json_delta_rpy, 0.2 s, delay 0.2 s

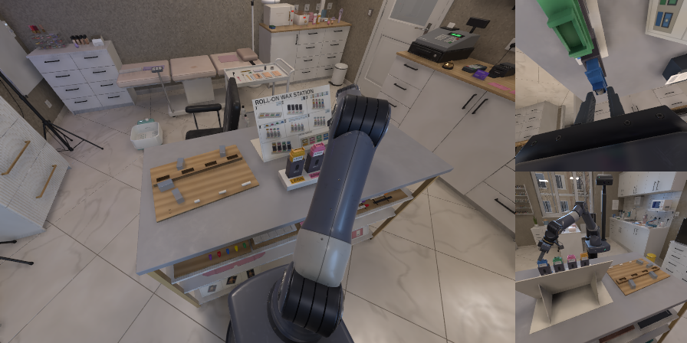R 525 -499 1073, 1 -58 -82, 100 1 1, 25. Base. Head -18 48. Camera 16 127 1575, 64 -21 -74, -32 -95 0

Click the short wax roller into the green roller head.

{"arm": {"position": {"x": -22.2, "y": 34.9, "z": 5.8}, "rotation": {"roll": 1.5, "pitch": 0.1, "yaw": -6.8}}}
